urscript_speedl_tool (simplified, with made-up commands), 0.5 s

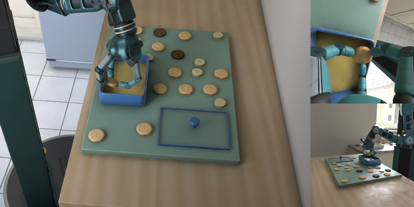R -90 848 897, -32 90 -29, -92 -22 33, 37, tips 0 -27 136, 24 14 136, -23 13 136. Base. Camera 1829, 3 72 70, 100 -4 0

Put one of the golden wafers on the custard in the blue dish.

speedl(in_tool([-0.012, -0.017, 0.023, 0.00, 0.00, 0.00]), a=5)
rq_move(216)
set_thumb([0.000, 0.000, 0.000])
set_index([0.000, 0.000, 0.000])
set_middle([0.000, 0.000, 0.000])
set_base([0.000, 0.000, 0.000])
